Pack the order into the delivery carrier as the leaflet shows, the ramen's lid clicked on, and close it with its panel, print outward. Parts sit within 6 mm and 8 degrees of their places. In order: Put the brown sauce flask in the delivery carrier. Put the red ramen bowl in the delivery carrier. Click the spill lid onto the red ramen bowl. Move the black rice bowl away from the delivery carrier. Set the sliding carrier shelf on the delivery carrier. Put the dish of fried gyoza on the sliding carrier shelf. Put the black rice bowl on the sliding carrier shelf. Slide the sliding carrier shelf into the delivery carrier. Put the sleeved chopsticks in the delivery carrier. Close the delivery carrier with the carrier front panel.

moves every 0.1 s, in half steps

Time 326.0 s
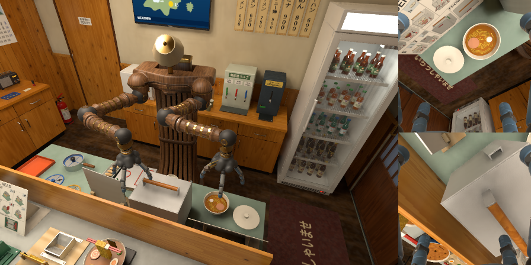C537 R411733460500600500599500484195t500390679i609500679m500609679r391500679e334676530 L538720445500600500401500516195t500610679i610500679m500390679r390500679e458663510

R500498503t500501500i498500500m500498500r502500500 L500498503
Rt500505501i492500502m500492502r508500502 L500498503
Rt500528508i482500505m500482505r518500505
Rt500528507i482500504m500482504r518500504
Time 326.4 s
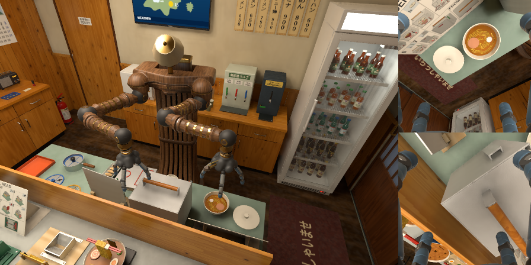C537 R410733460500600500599500484169t500408684i597500682m500597682r403500682e334676530 L538720445500600500401500516195t500610679i610500679m500390679r390500679e458663510

Rt500528506i482500504m500482504r518500504
Rt500532500i482500502m500482502r518500502
Rt500536496i482500502m500482502r518500502
Rt500536493i482500501m500482501r518500501
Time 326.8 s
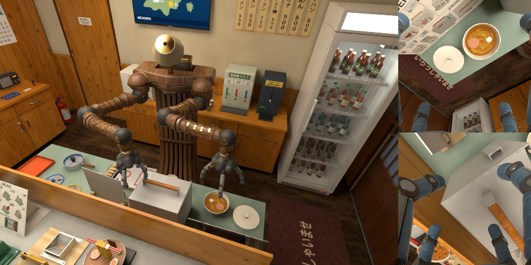C537 R411733460500600500599500484103t500452684i575500685m500575685r425500685e334676530 L538720445500600500401500516195t500610679i610500679m500390679r390500679e458663510

Rt500534488i482500500m500482500r518500500
Rt500532484i482500499m500482499r518500499
Rt500528484i482500498m500482498r518500498
Rt500522487i485500497m500483497r515500497
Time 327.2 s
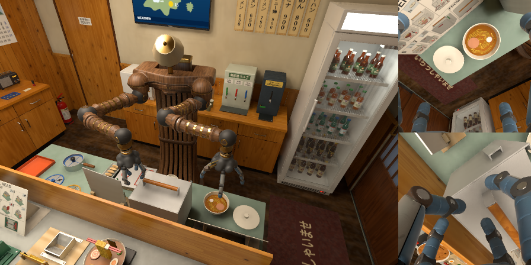C537 R411733460500600500599500484040t500493666i552500684m500552684r448500684e334676530 L538720445500600500401500516195t500610679i610500679m500390679r390500679e458663510

Rt500518489i489500497m500485497r511500497
Rt500517489i493500497m500487498r507500497
Rt500518481i494500497m500488498r506500497
Rt500518480i495500497m500488498r505500497
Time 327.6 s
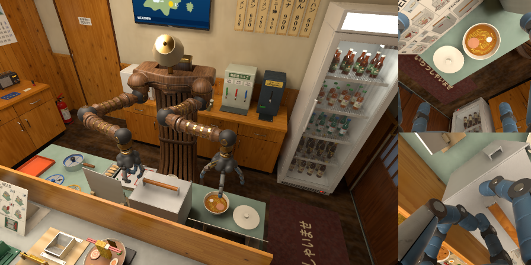C537 R411733460500600500599500484000t500517647i542500680m500535681r458500680e334676530 L538720445500600500401500516195t500610679i610500679m500390679r390500679e458663510

R501498504t500517479m500488497
R502496506t500514480m500491498
Rt500508485
Rt500504491
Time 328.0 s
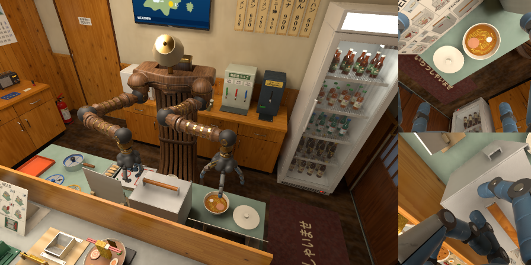C537 R411733460500600500599500484000t500533624i540500679m500525679r460500679e334676530 L538720445500600500401500516195t500610679i610500679m500390679r390500679e458663510

Rt500501495
hold
Rt500500499 B498504497
Rt500500501 B494511491
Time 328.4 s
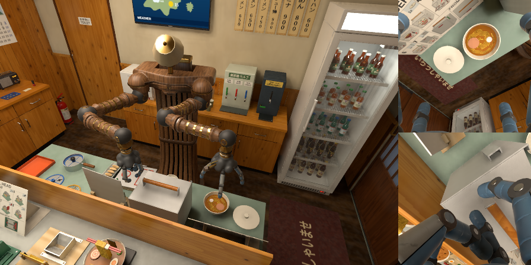C537 R410733461500600500599500483000t500534620i540500679m500525679r460500679e334676530 L538720444500600500401500517195t500610679i610500679m500390679r390500679e458663510

R503498503t500500502 B490519484
B487526479
B484533474
B481539468
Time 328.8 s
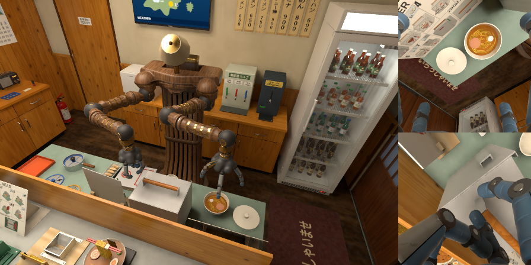C537 R412733468500600500597500476000t500534622i540500679m500525679r460500679e339675541 L537720443500600500403500524195t500610679i610500679m500390679r390500679e462663514

B478544463
B476549460
B474554456
B473558453
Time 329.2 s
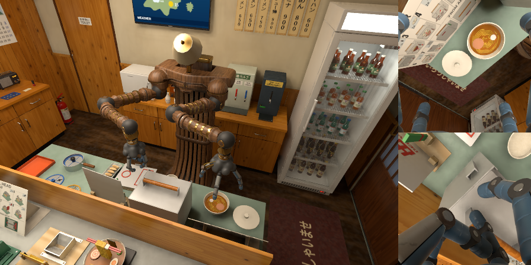C537 R414733482500600500593500464000t500534622i540500679m500525679r460500679e352676562 L536720441500600500407500536195t500610679i610500679m500390679r390500679e470663520

B472561451
B471562450
B470563449
B470563448
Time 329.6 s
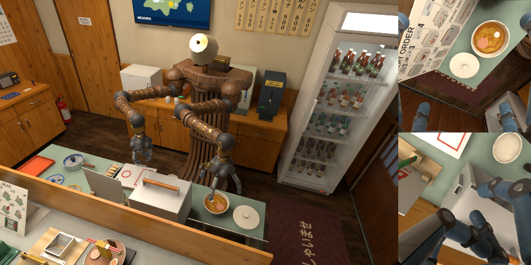C537 R421733497500600500587500450000t500534622i540500679m500525679r460500679e371676586 L535720437500600500413500550195t500610679i610500679m500390679r390500679e481663526

B471562449
B471561451
B472558453
B474554455
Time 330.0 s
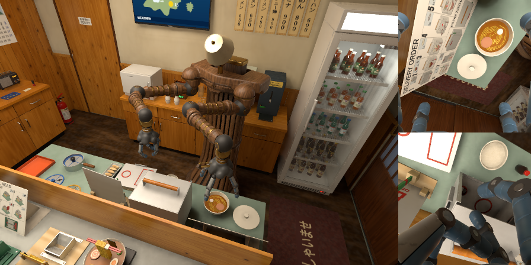C537 R429733510500600500578500438000t500534622i540500679m500525679r460500679e393676607 L533720435500600500422500562195t500610679i610500679m500390679r390500679e493663531

B476550459
B478545463
B481539468
B484533473
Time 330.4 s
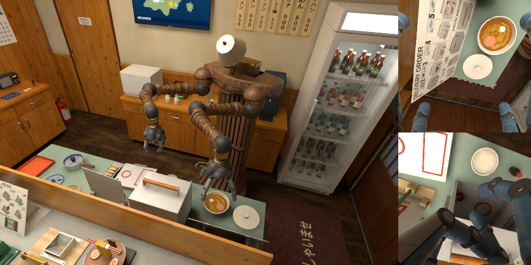C537 R436733519500600500571500430000t500534622i540500679m500525679r460500679e412676619 L531720433500600500429500570195t500610679i610500679m500390679r390500679e502663533

B487526478
B490519484
B494512491
B498505496
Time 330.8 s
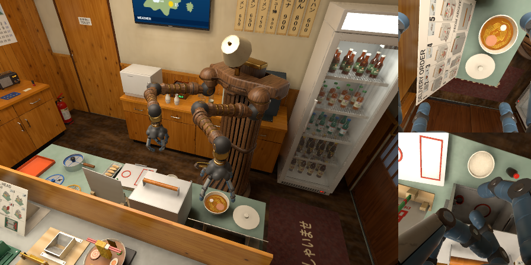C537 R439733522500600500568500427000t500534622i540500679m500525679r460500679e420676624 L530720432500600500432500573195t500610679i610500679m500390679r390500679e507663533

hold
hold
hold
hold
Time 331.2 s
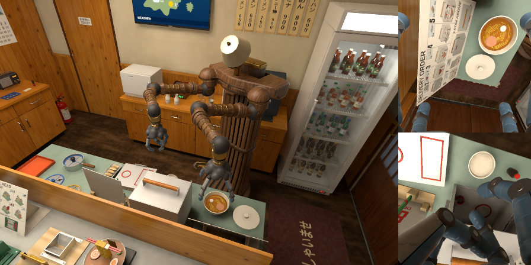C537 R438733523500600500568500427000t500534622i540500679m500525679r460500679e420676625 L529720432500600500432500573195t500610679i610500679m500390679r390500679e506663533

hold
hold
hold
hold
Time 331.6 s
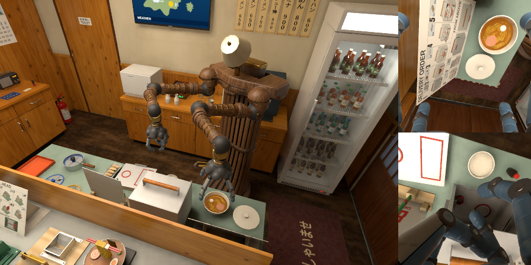C537 R438733522500600500568500427000t500534622i540500679m500525679r460500679e420676625 L530720432500600500432500573195t500610679i610500679m500390679r390500679e506663533

hold
R514508495496504501500 L517492501500494500500
R526520488489508502500 L535484501500488500500
R541540477481514503500 L559470507500480500500
